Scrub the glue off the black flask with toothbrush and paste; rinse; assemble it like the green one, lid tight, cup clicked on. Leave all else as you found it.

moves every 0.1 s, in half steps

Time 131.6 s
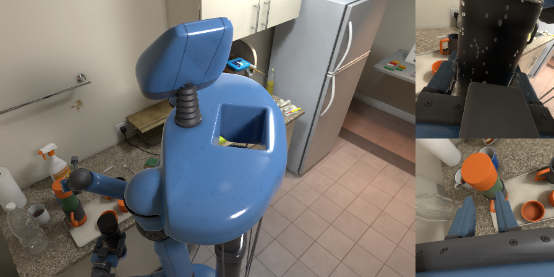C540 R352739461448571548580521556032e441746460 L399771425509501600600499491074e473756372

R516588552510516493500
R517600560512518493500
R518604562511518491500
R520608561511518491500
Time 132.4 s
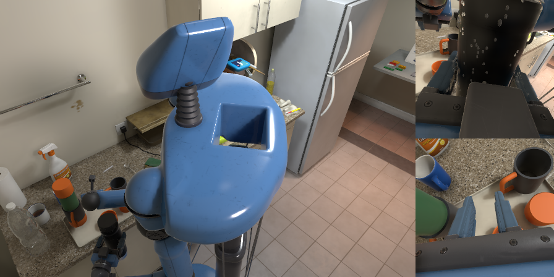C540 R360784488472565571594503534032e452752469 L400771426509501600600499491074e473756372

R519592555509512496500
R515570541506508498500
R511544526502506499500
R507520510
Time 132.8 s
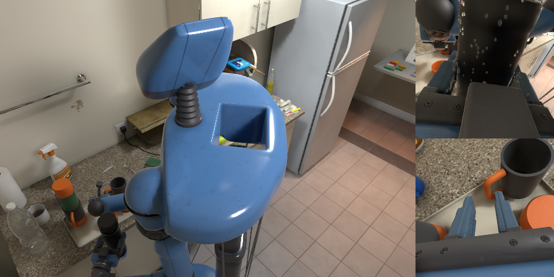C540 R363800497479562576596500527032e452752471 L399771426509501600600499491074e473756372

R503506503500500500500
R500500500
hold
R500500500
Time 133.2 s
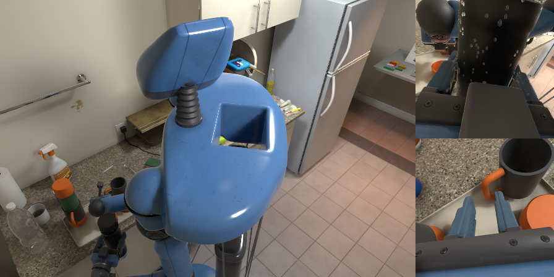C540 R363801497479561576596500527032e452752471 L400771426509501600600499491074e473756372

R499508507
R496518517
R492530527
R491538534
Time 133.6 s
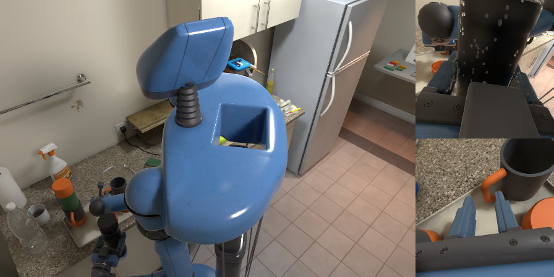C540 R362805501479562576596500527032e451752472 L400771426509501600600499491074e473756372

R492536536
R492528532
R494518522
R497512514
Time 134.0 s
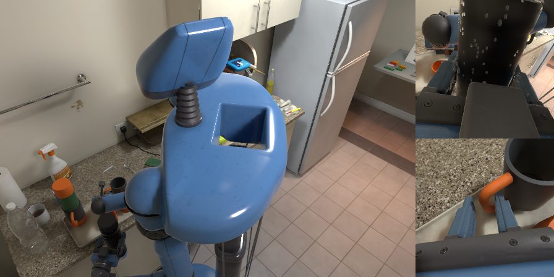C540 R360812508479562576596500527032e448751473 L399771426509501600600499491074e473756372

hold
hold
R500498500500500500468
hold
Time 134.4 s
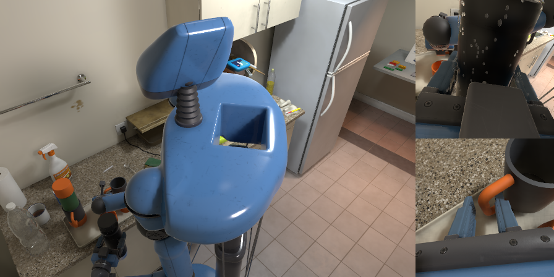C540 R360812509479562576596500527032e447750473 L400771426509501600600499491074e473756372

hold
hold
hold
hold
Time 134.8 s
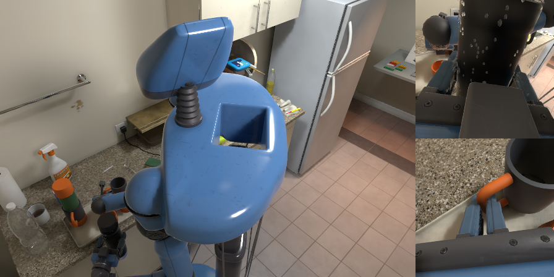C540 R360812509479562576596500527012e447750473 L400771426509501600600499491074e473756372

hold
hold
R500488500
R500474500
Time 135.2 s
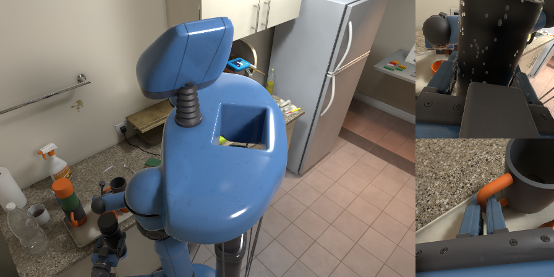C540 R360812509479562576596500527012e448751473 L399771426509501600600499491074e473756372

R499454498501498502500
R499438494503498503500
R493422483505494507500
R486412471507490512500
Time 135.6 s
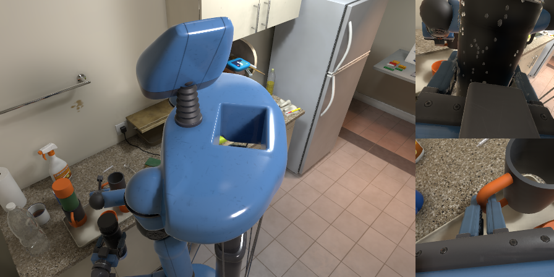C540 R359799507475560576596502529012e452752473 L400771426509501600600499491074e473756372

R482404458510484518500
R480398448510480519500
R484398442507478517500
R489400439502478514500 L499498503
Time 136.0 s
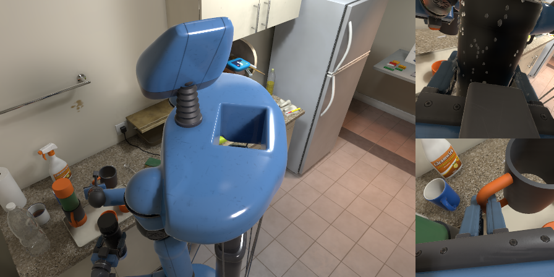C540 R355777496457551575589512543012e457753472 L399771426509501600600499491074e473756372

R491402439498476512500 L493496514502500499500
R493402438495476509500 L484496529
R495404437492478506500 L470496547504502498500
R495404437491480504500 L459496563506502499500
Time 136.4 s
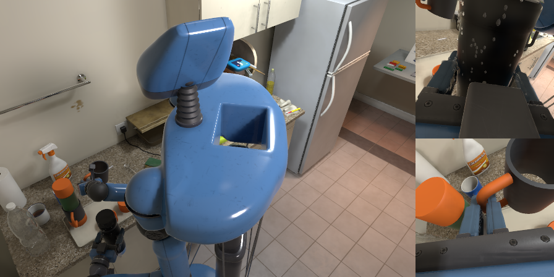C540 R354755482441550563579520557012e459754470 L396771432510499600599499490074e468756371

R495404437490480502500 L455498573
R497404438487482501500 L455500578
R497402438486484502500 L458500581499498503500
R497402436486484502500 L458500581499496503500
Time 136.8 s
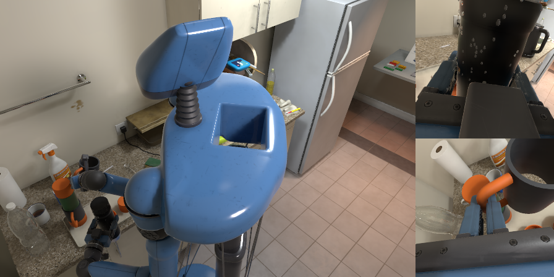C540 R353734468433555550570527565012e450751464 L386771449510497599599499490074e456756372

R499402435486482502500 L458500581498494501500
R499404435484480503500 L458500579496492500500
R497406438484480503500 L458500579496490500500
R500412444486480502500 L459504576498488501500
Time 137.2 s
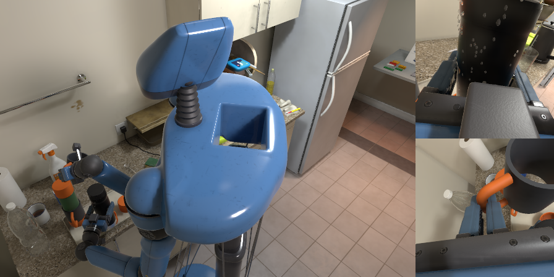C540 R352713454426559532560537571012e437743456 L377772467505500600600499495074e446755378

R501432456490484502500 L467512564498490501500
R501456471494488502500 L475518548498492501500
R503478486496494502500 L486516528
R503492497 L496514510
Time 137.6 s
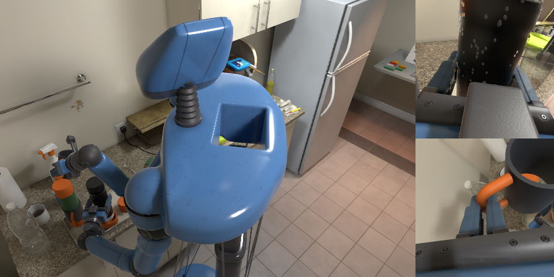C540 R352702447423559522553542574012e431738451 L371775478499500600600499501074e439753383

hold
hold
hold
hold
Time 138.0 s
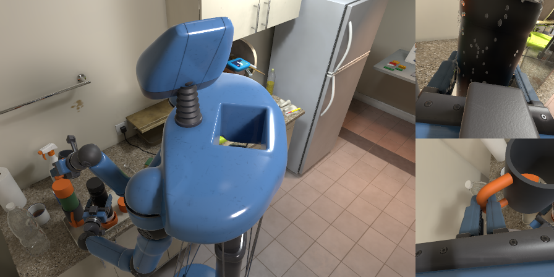C540 R352702447422559522553542574012e431738451 L371776478499500600600500501074e439752383

L502500499
L502504499
L500506500
L501508502
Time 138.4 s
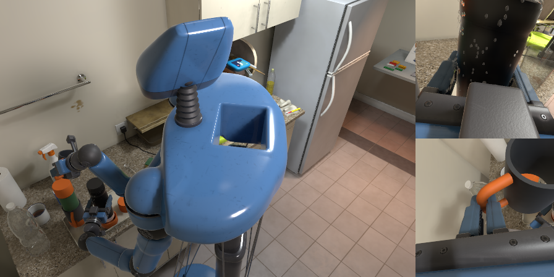C540 R352702447422559522553542574012e431738451 L371777478499500600600500501074e439752384

L503510501
L502510499
L500508500
L500508500
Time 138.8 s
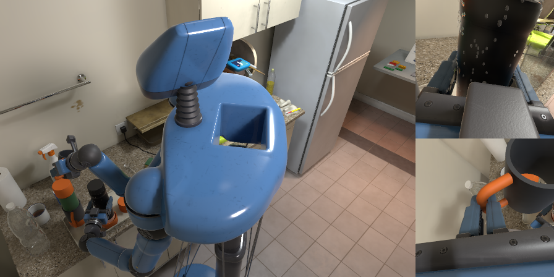C540 R352702447422559522553542574012e431738451 L371780478499500600600500501074e438752384

L500508500
L502508499
L502508499
L500510500
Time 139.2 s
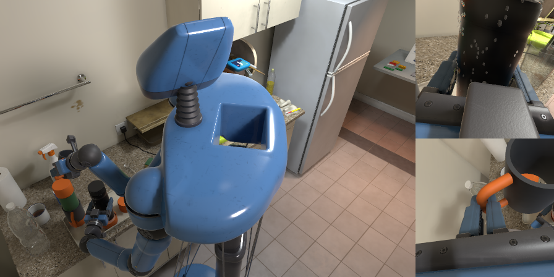C540 R352702447422559522553542574012e431738451 L371782478499500600600499501074e437752384

L500510500
L502510499
L502510499
L500508500
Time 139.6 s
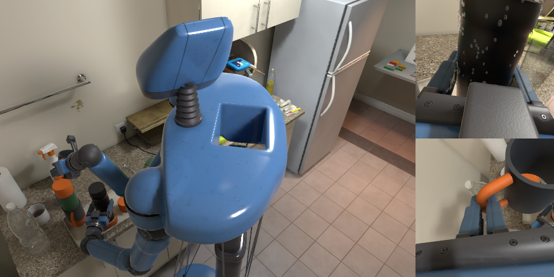C540 R352702447422559522553542574012e431738451 L371785478499500600600500501074e436751385

L500508500
L500508500
L502510499
L502510499
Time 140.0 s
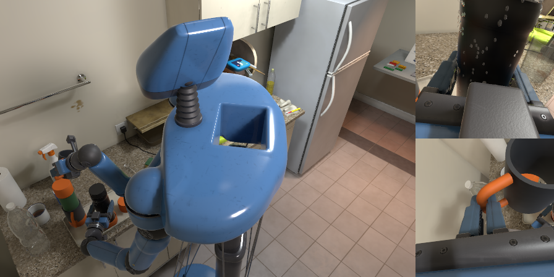C540 R352702447422559522553542574012e431738451 L371787478499500600600500501074e434751386

L502508499
L502498499
hold
hold
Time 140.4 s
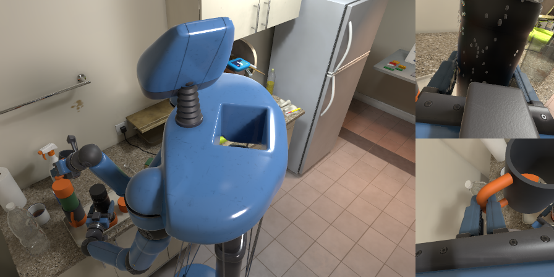C540 R352702447422559522553542574012e431738451 L371788478499500600600500501074e434751386

hold
hold
hold
hold
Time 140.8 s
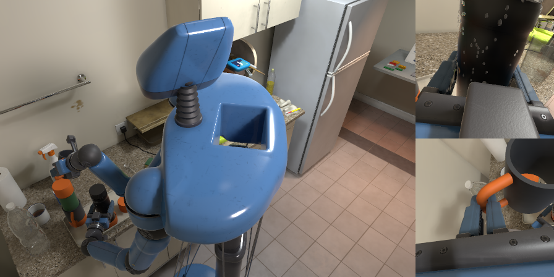C540 R352702447422559522553542574012e431738451 L371788478499500600600500501074e434751386

L501500502500500500519
hold
hold
hold
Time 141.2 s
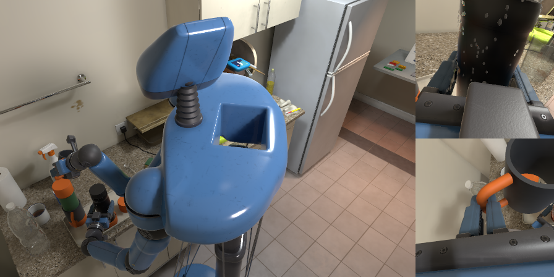C540 R352702447422559522553542574012e431738451 L371788478499500600600500501074e434751386

hold
hold
L501498497
L501494487
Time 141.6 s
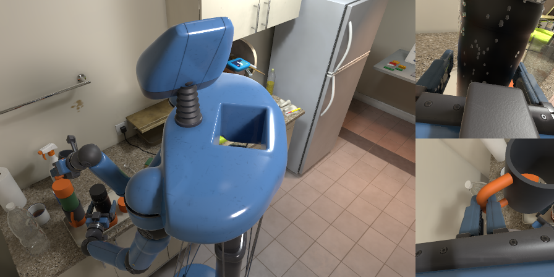C540 R352702447422559522553542574012e431738451 L371788478499500600600500501093e434751386

R502502499 L501490471
R503516503503504497500 L499486452
R505534507508508492500 L497482436501500502500
R507558512512514488500 L486488428503498501500
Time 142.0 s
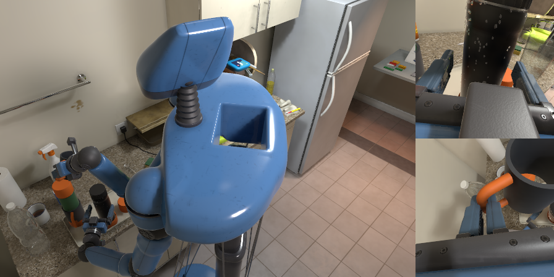C540 R353706448425561526556538573012e433739452 L371785468499500600600500501093e439753381

R512576517517518484500 L474498424503496501500
R514586522520518481500 L463504424503496503500
R517590523521518482500 L458506422503498503500
R518590523523518483500 L459500420501502502500
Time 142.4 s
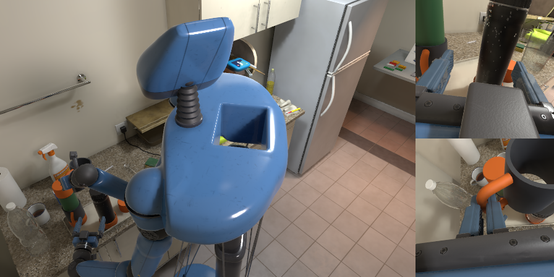C540 R356724452438565544570520569012e440744454 L364785451497498600600502503093e436752377

R518586523523518483500 L465494417498506501500
R517576519520514485500 L470492415497508499500
R515564515517510488500 L473492411497508497500
R510544509510506493500 L478492414
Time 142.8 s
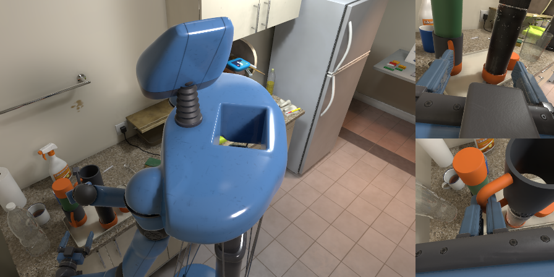C540 R359742456450562560578502562012e446747457 L356784432501500600600501499093e428750372

R505524502504502498500 L486492421499498498500
R503508501 L492494440499496498500
L494494461500496500500
L497494482
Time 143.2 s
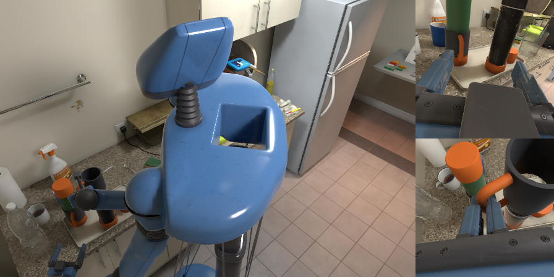C540 R360745457451562562579500562012e447748457 L354783418499500600600500501093e427749367

hold
R500500500
L500500500
hold
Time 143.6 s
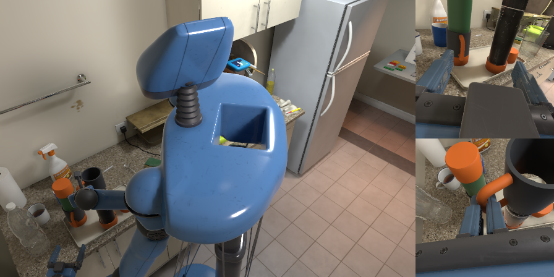C540 R360745457451562562579500562012e447748457 L354783418499500600600500501093e427749367

hold
hold
R500498500
hold
